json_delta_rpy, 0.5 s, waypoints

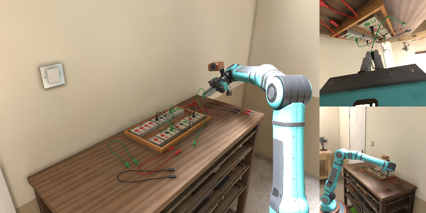R 724 -176 143, 8 89 -45, -100 9 0, 11. Base. Camera -187 695 632, 77 -48 -41, -54 -84 -1

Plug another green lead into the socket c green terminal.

{"arm": {"position": {"x": 6.4, "y": 21.8, "z": -31.6}, "rotation": {"roll": -0.8, "pitch": -0.2, "yaw": -0.3}, "grip": 0.00}}
